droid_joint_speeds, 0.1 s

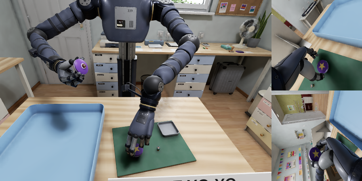R joints 38 56 -62 104 -128 -13 -34, 575 -131 306, 25 83 50, 82 8 -56, 48, tips 14 17 124, 22 82 128, 6 79 125, -10 43 56, -22 42 51. L joints 67 18 -88 57 57 -40 28, 693 74 63, 0 0 -100, -92 39 0, 66, tips 15 -6 124, 23 -88 126, 6 -86 125, -10 -40 66, -21 -40 60. Torso joints 771. Base. Camera 1038 56 504, -85 2 -52, 0 100 4

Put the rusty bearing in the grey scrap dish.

[0.00, 0.00, 0.00, 0.00, 0.00, 0.00, 0.00, 0.65, 0.000, 0.000, 0.000, 0.000, 0.000, 0.000, 0.000, 0.000, 0.000, 0.000, 0.000, 0.000, 0.000, 0.000, 0.000, 0.00, 0.00, 0.00, 0.00, 0.00, 0.00, 0.00, 0.30, 0.000, 0.072, 0.000, -0.032, -0.056, -0.010, 0.000, 0.151, -0.184, 0.000, 0.000, 0.000, 0.000, 0.000, 0.000, 0.000, 0.000, 0.000, 0.00]
